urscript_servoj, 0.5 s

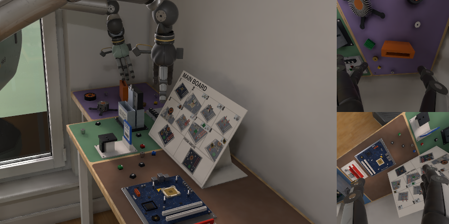R joints 124 0 -124 70 -70 42 68, 604 -12 334, 0 0 -100, 0 100 0, 126, tips 0 -75 145, 23 74 147, 0 74 147, -23 74 147. L joints 119 91 -127 84 -70 -1 7, 435 661 145, 20 4 -98, -24 97 -1, 115, tips 0 67 145, 23 -102 129, 0 -65 147, -23 -103 129. Torso joints 782. Base. Camera 581 -1243 818, 3 91 -42, 100 -2 4
servoj([2.1572, -0.0012, -2.1594, 1.2261, -1.2133, 0.7402, 1.1888]) # right
rq_move(0) # right
set_thumb([0.000, -0.075, 0.145]) # right
set_index([0.023, 0.074, 0.147]) # right
set_middle([0.000, 0.074, 0.147]) # right
set_ring([-0.023, 0.074, 0.147]) # right
servoj([2.0764, 1.5809, -2.2142, 1.4643, -1.2303, -0.0088, 0.1275]) # left
rq_move(23) # left
set_thumb([0.000, 0.067, 0.145]) # left
set_index([0.023, -0.102, 0.129]) # left
set_middle([0.000, -0.065, 0.147]) # left
set_ring([-0.023, -0.103, 0.129]) # left
set_torso([0.782])
set_base([0.000, 0.000, 0.0000])

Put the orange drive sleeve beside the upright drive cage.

servoj([2.0181, 1.5765, -2.2454, 1.4449, -1.1326, 0.0061, 0.1187]) # left
set_index([0.023, -0.103, 0.130]) # left
set_ring([-0.023, -0.102, 0.130]) # left
set_base([0.000, 0.000, 0.0003])
